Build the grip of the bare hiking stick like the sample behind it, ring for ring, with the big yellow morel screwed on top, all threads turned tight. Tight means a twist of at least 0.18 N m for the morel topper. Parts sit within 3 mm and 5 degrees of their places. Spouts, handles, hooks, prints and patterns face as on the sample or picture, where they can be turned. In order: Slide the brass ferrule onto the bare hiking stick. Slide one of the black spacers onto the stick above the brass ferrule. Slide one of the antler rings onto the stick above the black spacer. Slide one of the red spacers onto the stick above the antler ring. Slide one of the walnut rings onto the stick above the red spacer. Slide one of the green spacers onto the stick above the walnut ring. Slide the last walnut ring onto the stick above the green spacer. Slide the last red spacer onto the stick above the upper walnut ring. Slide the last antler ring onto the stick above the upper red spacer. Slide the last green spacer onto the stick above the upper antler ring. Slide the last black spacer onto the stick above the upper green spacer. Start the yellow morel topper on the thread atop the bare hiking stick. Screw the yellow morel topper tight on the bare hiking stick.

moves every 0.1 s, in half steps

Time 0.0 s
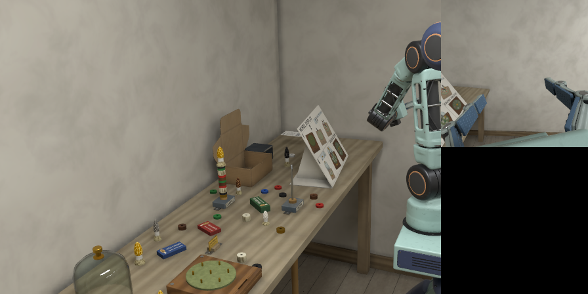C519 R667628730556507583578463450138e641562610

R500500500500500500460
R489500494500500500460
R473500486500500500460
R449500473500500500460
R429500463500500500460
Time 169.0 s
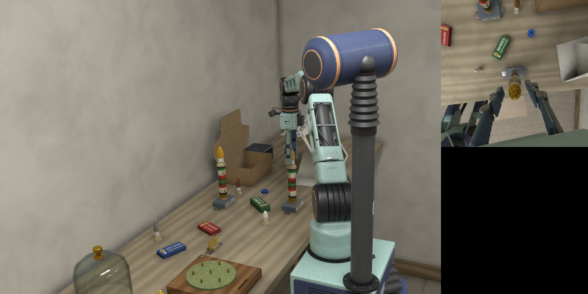C519 R557667717500600500539500592058e566585630

R500436500
R501420498
R500424487
R502438471
R504462447e510460448
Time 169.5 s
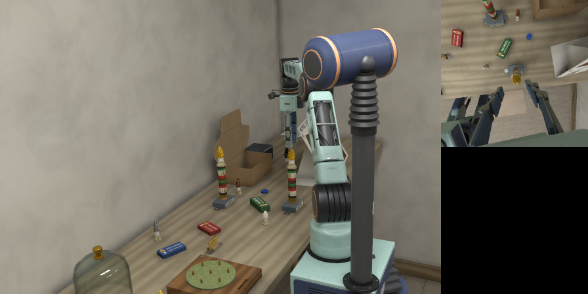C519 R557649713500600500539500592058e566581626

R504480429
R505490432
R503494449
R503498474
hold
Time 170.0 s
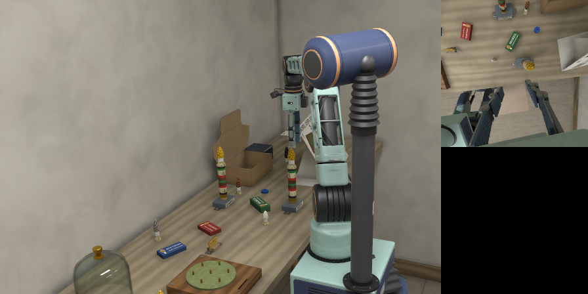C519 R558646699499600500539500592058e567571611

hold
hold
hold
hold
hold
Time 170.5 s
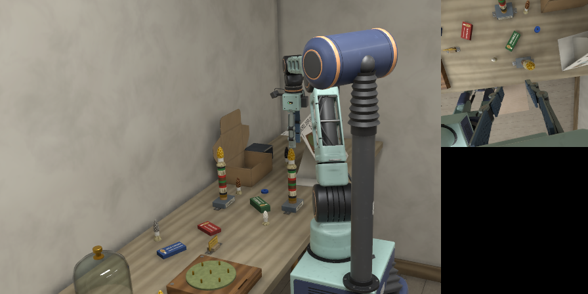C519 R558646699499600500539500592058e567572612

hold
hold
hold
hold
hold
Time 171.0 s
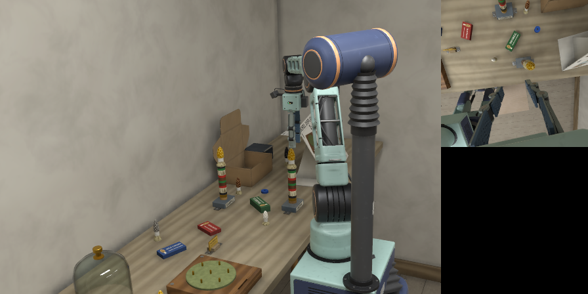C519 R558646699499600500539500592058e567572612

done
